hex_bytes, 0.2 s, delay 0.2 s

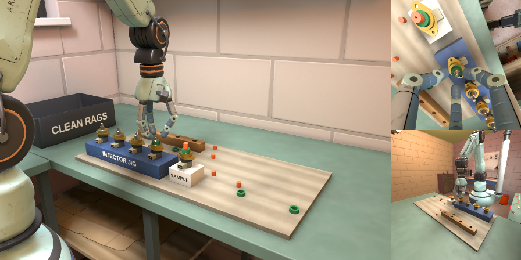R -111 277 788, 0 100 0, -99 0 10, 26, tips 0 -22 147, 18 11 147, -18 11 147. Base. Camera 398, -1 33 94, 100 2 0

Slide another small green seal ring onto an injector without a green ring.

6537B4891800800800D04800800800800800800800800800800800800
